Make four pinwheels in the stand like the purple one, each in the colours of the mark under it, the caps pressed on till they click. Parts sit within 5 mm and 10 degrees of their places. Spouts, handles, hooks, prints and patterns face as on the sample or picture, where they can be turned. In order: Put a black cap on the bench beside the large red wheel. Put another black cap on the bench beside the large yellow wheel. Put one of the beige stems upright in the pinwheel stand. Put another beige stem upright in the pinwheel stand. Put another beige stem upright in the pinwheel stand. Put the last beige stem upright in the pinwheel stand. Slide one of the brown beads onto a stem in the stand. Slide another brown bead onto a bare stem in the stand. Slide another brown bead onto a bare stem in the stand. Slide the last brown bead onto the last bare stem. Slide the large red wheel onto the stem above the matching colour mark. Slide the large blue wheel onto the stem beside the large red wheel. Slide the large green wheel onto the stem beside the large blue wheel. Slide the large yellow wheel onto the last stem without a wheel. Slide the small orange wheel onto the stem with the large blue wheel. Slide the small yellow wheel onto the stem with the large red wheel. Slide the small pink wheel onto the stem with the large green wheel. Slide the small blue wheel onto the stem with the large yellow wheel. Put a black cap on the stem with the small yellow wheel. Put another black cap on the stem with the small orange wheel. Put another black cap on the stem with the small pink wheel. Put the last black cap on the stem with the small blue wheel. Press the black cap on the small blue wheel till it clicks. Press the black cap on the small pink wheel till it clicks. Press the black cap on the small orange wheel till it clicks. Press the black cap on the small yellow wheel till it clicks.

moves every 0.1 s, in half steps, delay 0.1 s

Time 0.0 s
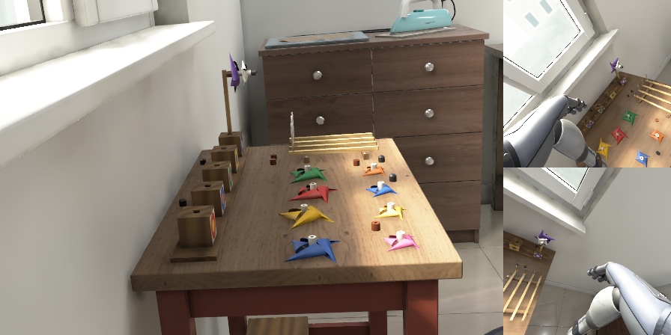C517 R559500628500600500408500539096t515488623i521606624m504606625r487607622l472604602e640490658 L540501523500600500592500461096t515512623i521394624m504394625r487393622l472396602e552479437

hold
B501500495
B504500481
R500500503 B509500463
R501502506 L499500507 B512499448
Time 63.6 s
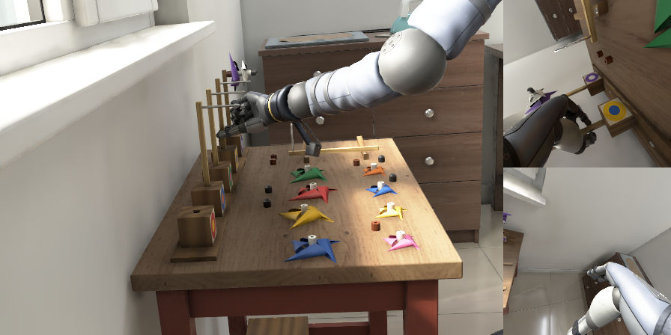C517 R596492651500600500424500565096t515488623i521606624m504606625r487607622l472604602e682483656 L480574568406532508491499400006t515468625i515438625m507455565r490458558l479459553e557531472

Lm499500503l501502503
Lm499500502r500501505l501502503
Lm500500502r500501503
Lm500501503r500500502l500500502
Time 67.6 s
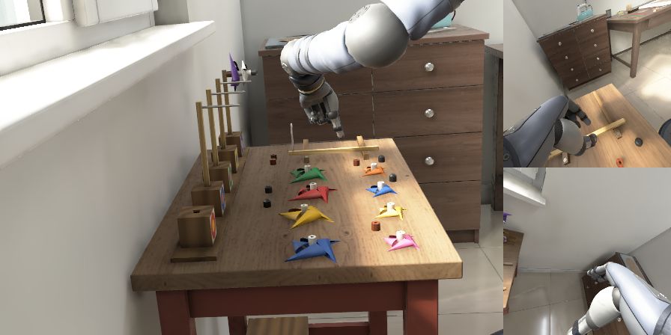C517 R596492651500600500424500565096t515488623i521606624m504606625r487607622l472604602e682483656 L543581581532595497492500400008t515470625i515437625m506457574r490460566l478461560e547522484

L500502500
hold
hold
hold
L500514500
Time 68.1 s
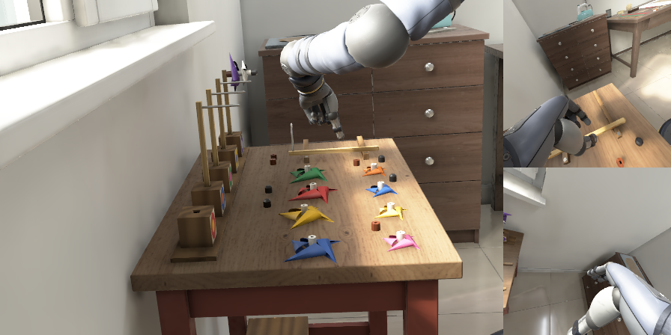C517 R596492651500600500424500565096t515488623i521606624m504606625r487607622l472604602e682483656 L543582581532595497492500400008t515470625i515437625m506457574r490460566l478461560e547522484

L500528500
L500534500
L500534500
L500530500
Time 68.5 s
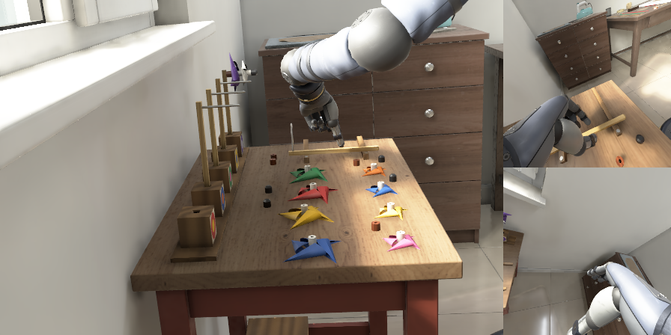C517 R596492651500600500424500565096t515488623i521606624m504606625r487607622l472604602e682483656 L543587581533595497492500400008t515470625i515437625m506457574r490460566l478461560e548524486

L501522498
L500512500
hold
hold
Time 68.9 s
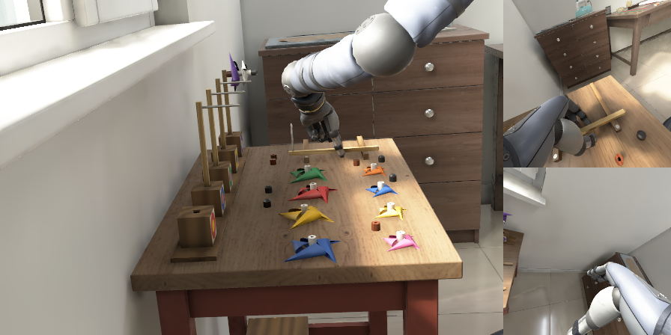C517 R596492651500600500424500565096t515488623i521606624m504606625r487607622l472604602e682483656 L543592581533594497492500400008t515470625i515437625m506457574r490460566l478461560e550526487

Lt500495500i501504500
Lt500494500i501505500
Lt500494500i501505500
Lt500495500i500505500
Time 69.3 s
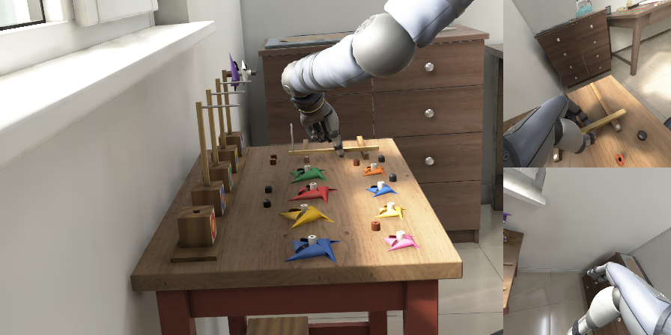C517 R596492651500600500424500565096t515488623i521606624m504606625r487607622l472604602e682483656 L543592581532595497492500400002t515466625i516440626m506457574r490460566l478461560e550526487

Lt500495500i500505500
Lt500499499i500502499
Lt500495498i501505498m500500499r500500499l501500499
L501500498t501490496i502509496m500500497r500500497l501500497
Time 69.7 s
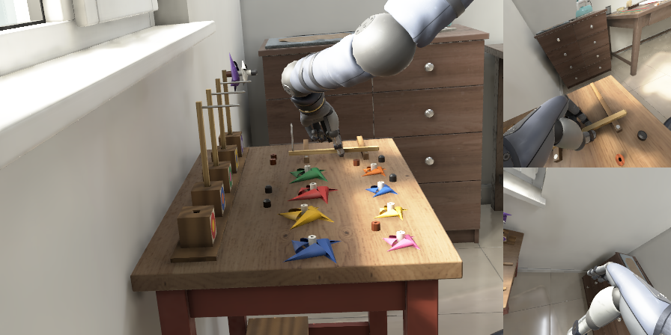C517 R596492651500600500424500565096t515488623i521606624m504606625r487607622l472604602e682483656 L543592581532595497492500400000t515464625i516443626m506457574r490460566l478461560e550526487

Li502510497
Lt501490497m500500497r500500497
Lm500500497r500500497l501500498
Lm500500497l501499498
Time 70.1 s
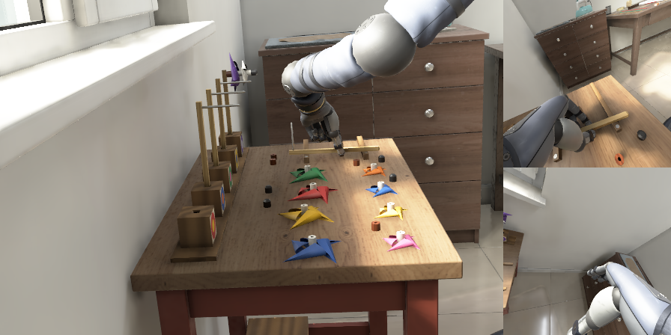C517 R596492651500600500424500565096t515488623i521606624m504606625r487607622l472604602e682483656 L543592581532595497492500400000t515463624i517443626m506457571r490460563l479461557e550526487

Lm500500497r500500497l500500498
L500496500499498502500t501491497m500500497r500500497l500500498
L501472496499494507500t501492498i501508497m500500497l500500498e487482479
L502446488499490514500m500500497r500499497l500499498
L501432464497486523500t501493498i501507497m500500497
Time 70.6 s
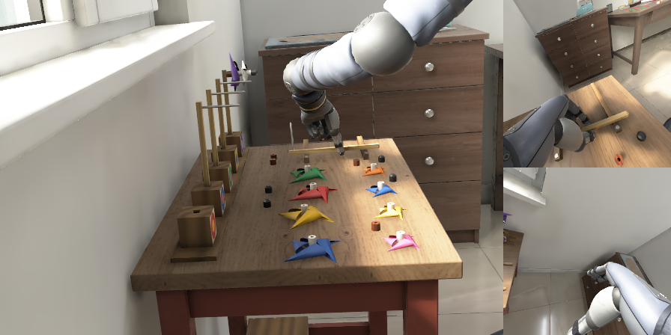C517 R596492652500600500424500565096t515488623i521606624m504606625r487607622l472604602e682483656 L543589580530595497494499400000t515463624i517443626m507456567r490460559l479460553e548524485

L503426443494484529500m500499498l500499499
L502428429496484533500r499498499l500499499
L501434420497484532500i500506498
L502438413497484532500t501494498
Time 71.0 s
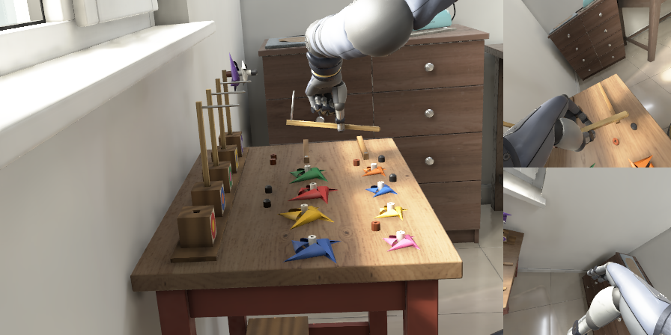C517 R596492651500600500424500565096t515488623i521606624m504606625r487607622l472604602e682483656 L542574569509600497506497400000t515463624i517443625m507456564r490459557l478459552e545515468

L501442410496486533500m500500501r500500501l500500501
L497446409496490533500
L494452407498492534500
L488456405498494534500
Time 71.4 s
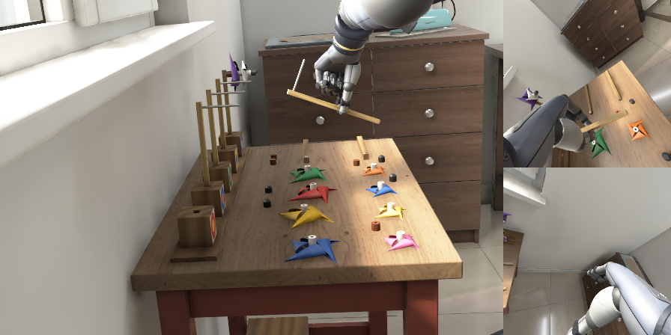C517 R596492651500600500424500565096t515488623i521606624m504606625r487607622l472604602e682483656 L541561550484599495518498402000t515463624i516443625m507455564r490458557l478459552e547503448

L482462402496496533500
L474468403498498534500
L468474404499500533500
L462482404497502532500
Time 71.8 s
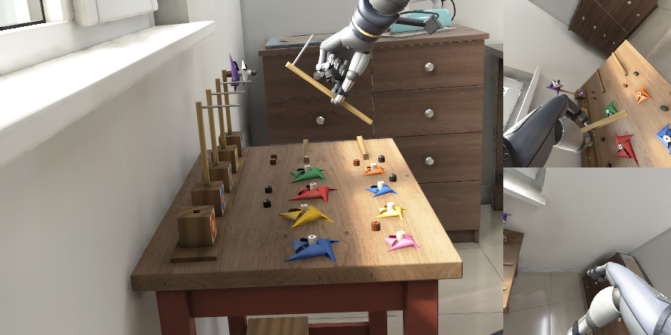C517 R596492651500600500424500565096t515488623i521606624m504606625r487607622l472604602e682483656 L536552528459591493521502402000t515463624i516443625m507455565r490458558l478459552e554483431

L457488405497502532500
L450494407497504532500
L446498409499506530500
L440502412499508530500
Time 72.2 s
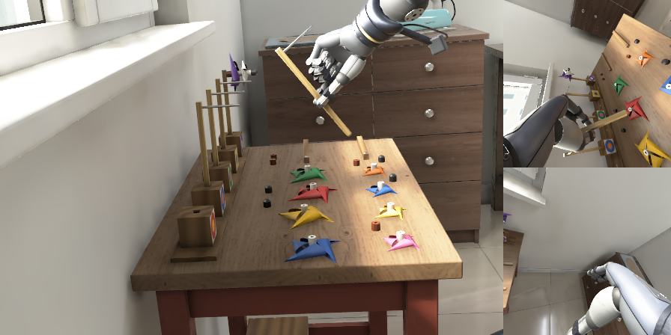C517 R596492651500600500424500565096t515488623i521606624m504606625r487607622l472604602e682483656 L525549507439579493518506402000t515463624i516443625m507455565r490458558l478459552e562459425

L436508414499508530500
L434510417499510530500
L431510420497512529500
L423512426497512529500
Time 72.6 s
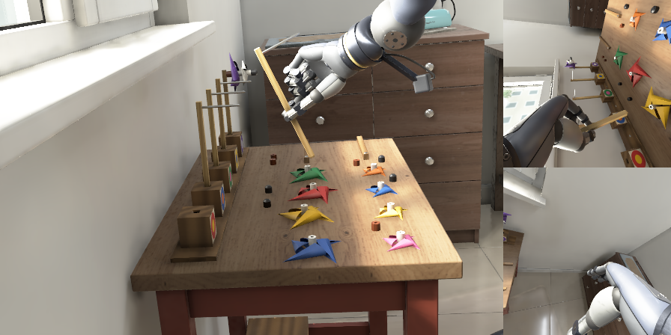C517 R596492651500600500424500565096t515488623i521606624m504606625r487607622l472604602e682483656 L513549490424565496512508401000t515463624i516443625m507455565r490458558l478459552e567455422

L416516438497512529500
L409518459497514529500
L403520477497514526500
L404520491497512523500
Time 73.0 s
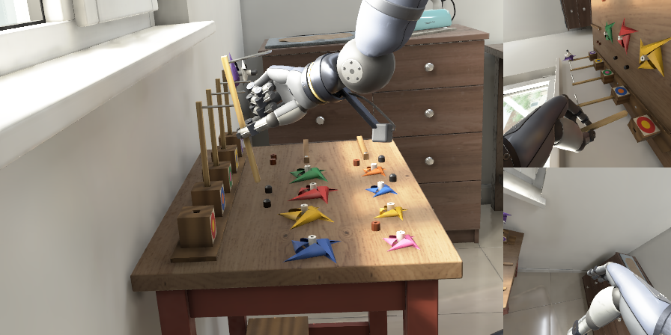C517 R596492651500600500424500565096t515488623i521606624m504606625r487607622l472604602e682483656 L492552475411545504499507400000t515463624i516443625m507455565r490458558l478459552e564461423

L413522501496510520500
L445526504497506513500
L477526502
L496516499
